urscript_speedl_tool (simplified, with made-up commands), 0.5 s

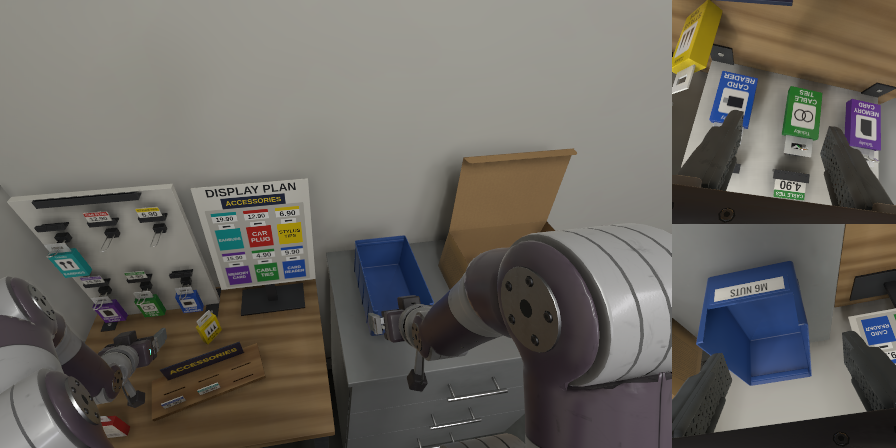R 126 602 368, -9 80 60, -99 0 -14, 94. L -465 757 404, -17 65 74, -97 0 -22, 66. Base. Camera 1651, 0 68 73, 100 0 0

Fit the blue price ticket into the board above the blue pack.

right: speedl(in_tool([0.000, -0.001, 0.000, 0.00, 0.00, 0.00]), a=5)
right: rq_move(0)
left: speedl(in_tool([0.231, -0.060, -0.082, -0.15, -0.01, -0.15]), a=5)
left: rq_move(75)
set_base([0.000, 0.000, 0.000])
